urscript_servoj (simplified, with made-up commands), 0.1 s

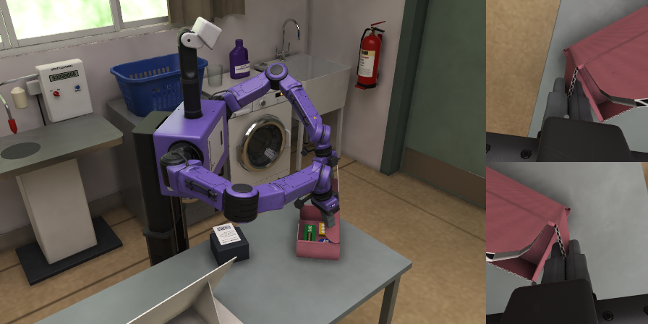R joints 94 40 79 100 -74 -80 45, 553 -113 981, 23 12 -96, 63 -77 6, 6. L joints 119 37 47 104 -66 -57 40, 545 152 981, 25 -11 -96, -58 -81 -6, 6. Torso joints 810. Base. Camera 532 -1328 1889, -20 85 -49, 98 21 -3
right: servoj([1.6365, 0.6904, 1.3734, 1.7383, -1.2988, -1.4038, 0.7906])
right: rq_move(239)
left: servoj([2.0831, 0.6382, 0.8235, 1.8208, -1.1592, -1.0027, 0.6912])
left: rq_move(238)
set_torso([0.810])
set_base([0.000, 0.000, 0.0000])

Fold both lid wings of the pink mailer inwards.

right: servoj([1.6757, 0.6717, 1.2964, 1.8827, -1.5065, -1.3779, 1.4114])
right: rq_move(255)
left: servoj([2.1840, 0.5138, 0.7105, 1.9536, -1.3962, -0.9089, 1.4020])
left: rq_move(254)
set_base([0.000, 0.000, -0.0003])
